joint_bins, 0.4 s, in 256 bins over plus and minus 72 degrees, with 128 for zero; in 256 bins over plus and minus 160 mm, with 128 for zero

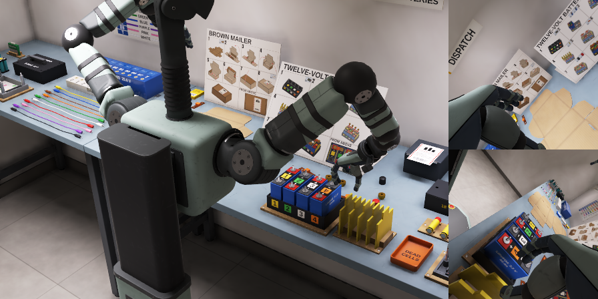R joints 154 36 -17 114 -15 -45 -109, 383 -293 151, 0 1 -100, 4 100 1, 46, tips 12 10 104, 20 69 105, 6 68 105, -8 34 55. L joints 170 60 50 103 84 -19 -53, 434 357 401, 0 0 -100, -100 0 0, 81, tips 13 10 103, 18 -89 104, 3 -89 105, -11 -90 102. Torso joints 740. Base. Camera -886 -959 1087, 65 57 -50, 63 -77 -6

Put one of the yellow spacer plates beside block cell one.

128 128 127 128 128 128 127 144 128 128 128 128 128 128 128 128 128 128 128 128 128 128 128 128 128 128 128 255 128 128 128 128 128 128 128 128 128 128 128 128 128 128 128 128
